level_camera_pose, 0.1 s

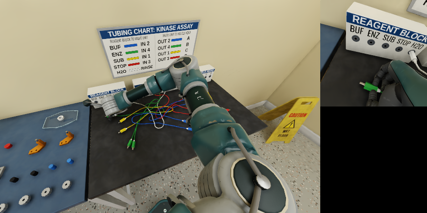R -282 539 428, -31 95 -8, -7 6 100, 0, tips 18 36 106, 19 58 106, 7 44 67, -10 40 59, -21 40 53. Base. Head -41 46. Camera 534, 0 72 69, 100 0 0
R430635357469595492493506600000t500500500i500500500m500500500r500500500l500500500 B500500500 E500500

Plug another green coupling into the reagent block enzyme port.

R429630357469595492496507600000t503517490i502485491m500500497r500501498l500501498
